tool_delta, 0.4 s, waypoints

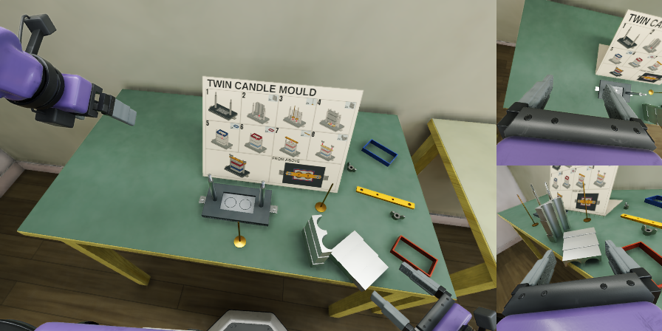R 319 585 109, -55 29 79, 82 -1 57, 94. L -274 310 352, 9 85 52, 99 0 -16, 94. Base. Camera 1495, 0 80 60, 100 0 0

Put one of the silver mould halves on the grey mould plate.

R471499541502501501501 L500500500 B500500500
